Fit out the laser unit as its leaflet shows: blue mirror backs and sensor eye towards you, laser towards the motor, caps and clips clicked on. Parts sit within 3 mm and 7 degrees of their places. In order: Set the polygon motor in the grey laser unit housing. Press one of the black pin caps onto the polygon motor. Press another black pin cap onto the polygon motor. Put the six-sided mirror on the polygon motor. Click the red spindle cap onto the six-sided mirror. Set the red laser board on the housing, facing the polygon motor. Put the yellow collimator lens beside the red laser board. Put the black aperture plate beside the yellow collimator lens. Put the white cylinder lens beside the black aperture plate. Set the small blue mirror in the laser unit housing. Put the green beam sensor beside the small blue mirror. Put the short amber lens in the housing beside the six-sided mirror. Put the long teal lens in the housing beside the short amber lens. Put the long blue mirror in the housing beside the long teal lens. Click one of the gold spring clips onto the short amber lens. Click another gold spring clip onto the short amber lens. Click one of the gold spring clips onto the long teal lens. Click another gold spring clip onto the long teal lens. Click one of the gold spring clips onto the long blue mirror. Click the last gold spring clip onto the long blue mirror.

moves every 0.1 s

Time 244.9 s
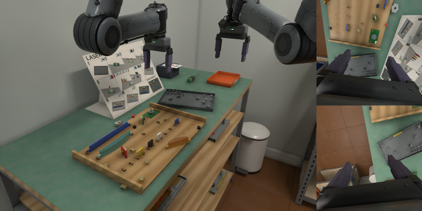C526 R572558479500600500416500554094e587525393 L499569481500600500416500555094e462521401

hold
hold
Re507499502
Re512499504
Re511498505
Re510498505
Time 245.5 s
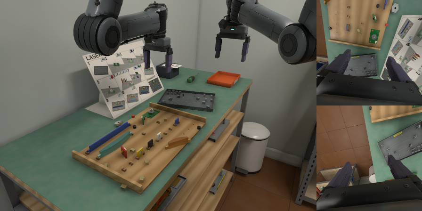C526 R572558479500600500416500554094e590525394 L499569481500600500416500555094e462521401

hold
hold
hold
hold
B501499503
B504496509
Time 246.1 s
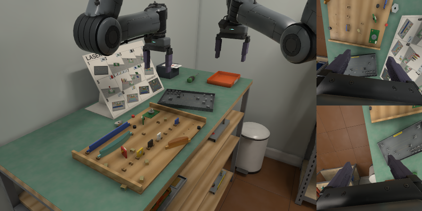C526 R572558479500600500416500554094e592524395 L499569481500600500416500554094e462521401

B507492517
B510489524
B513486531
B516483538
B519480544
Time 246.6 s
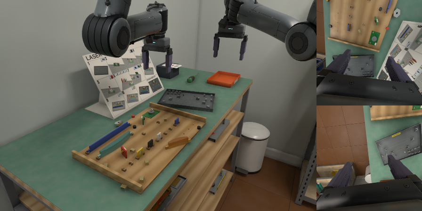C526 R571558484500600500411500545094e600524403 L498569479500600500411500546094e470521395

B521478550
B523476555
B526473561
B528471565
B530470569
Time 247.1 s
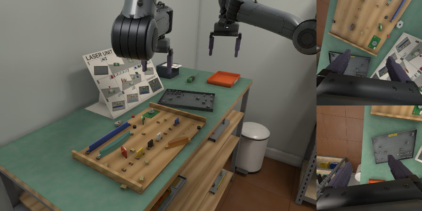C526 R569558494500600500404500527094e614524422 L498569475500600500404500528094e489521386

B532468573
B534467577
B535466579
B535465581
B536465582
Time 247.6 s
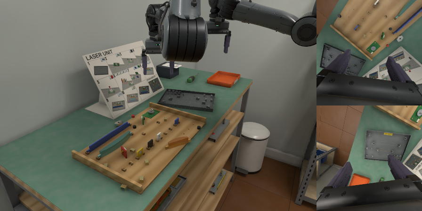C526 R561558509500600500400500495094e626524452 L500569468500600500400500496094e517521381

B536465583
B536465583
B536465582
B536465581
B534466579
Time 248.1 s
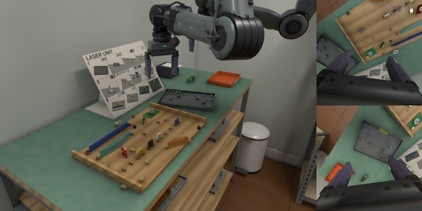C526 R549558520500600500407500464094e628524486 L503569463500600500406500465094e547521385

B533467576
B532468573
B530470569
B528472565
B526474560
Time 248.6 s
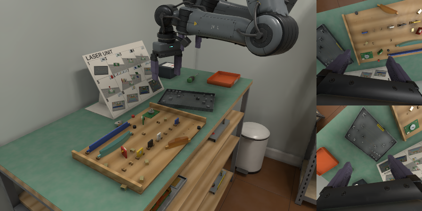C526 R536558526500600500420500440094e622524515 L508569459500600500419500441094e571521396

B524475556
B521478550
B518481544
B515484537
B513486530
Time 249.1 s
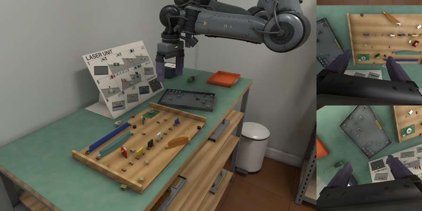C526 R526558528500600500432500427094e613524533 L511569457500600500432500427094e584521406

B510489523
B507492517
B503496510
hold
hold
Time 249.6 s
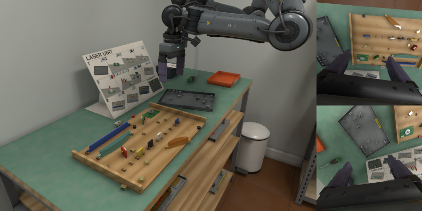C526 R523558528500600500436500423094e609524538 L512569456500600500436500423094e588521410

hold
hold
hold
Le509500510
Le515500518
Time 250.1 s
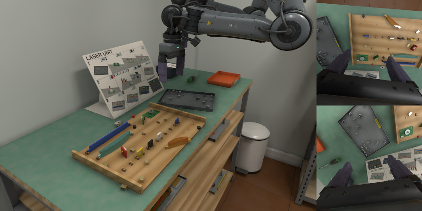C526 R523558528500600500436500423094e610524538 L512569456500600500436500423094e590521411

Le515501520
Le513501520
Le511500520
R503499504501500501500 L499502501500498500460e507500516
R509498512504500504500 L497505503500493500460e499502507
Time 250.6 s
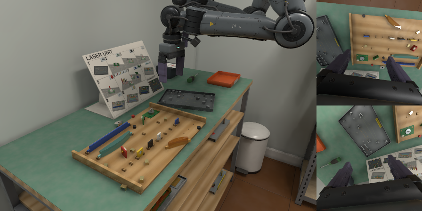C526 R524557530498600502436500423094e610525539 L512570456500600500438500422094e596521422

R517496524507500508500 L495510507500487500460
R526493535510500512500 L492514511500480500500
R533492543512500514500 L490518513500475500460
R537493548512500514500 L488521514500472500468
R538495550511500514500 L487522515500471500500
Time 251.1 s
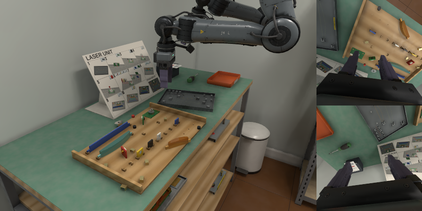C526 R541554552475594521436500423094e634526559 L507579463501600500477500403054e588524421

R538498550510500512500 L487521516500470501500
R538501549509500510500 L488521515500470501500
R536503546507501509500 L488520513500472500500
R533504542506500507500 L489519513500474500500
R529506538505500505500 L489517511500477501500
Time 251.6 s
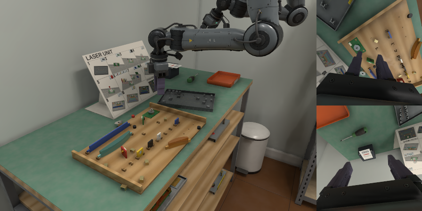C526 R560554577459585533437500423094e668521557 L500591471500600500530500405038e578528425

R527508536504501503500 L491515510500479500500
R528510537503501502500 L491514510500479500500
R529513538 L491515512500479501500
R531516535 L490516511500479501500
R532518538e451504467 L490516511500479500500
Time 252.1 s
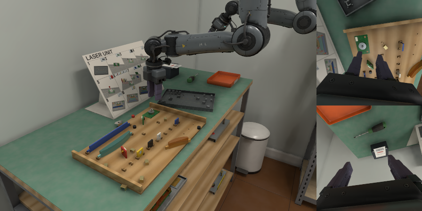C526 R573560594457583536436500423094e660525511 L495599476500600500562500422038e572529434

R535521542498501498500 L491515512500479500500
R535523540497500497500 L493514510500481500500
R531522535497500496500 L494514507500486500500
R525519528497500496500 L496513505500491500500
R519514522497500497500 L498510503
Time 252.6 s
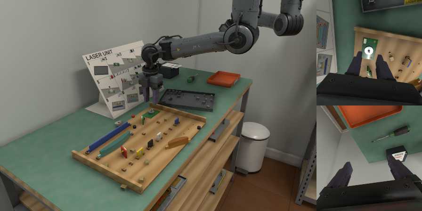C526 R591572616461586532436500423094e643529518 L492607481501600500583499445038e568530444

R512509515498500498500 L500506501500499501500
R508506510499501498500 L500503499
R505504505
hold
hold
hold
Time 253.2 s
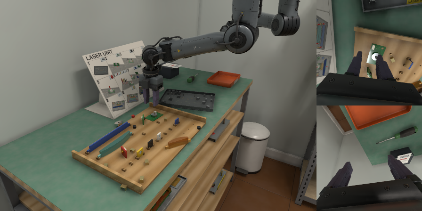C526 R594574620463588531435500424094e643530523 L492608481500600500584500445038e568529445

R500500500 L503496493500502500500
L506494487500504500500
L507496485500505499500
L506500488500505499500
L504503493500503500500
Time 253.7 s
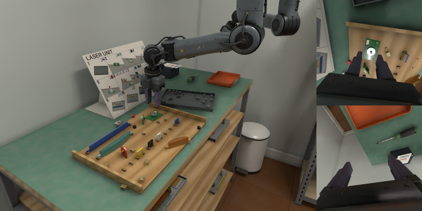C526 R594574620463588531435500424094e643530524 L494607475500600500579500439038e572529441

L502505497
hold
L500501500
hold
hold
L500510500
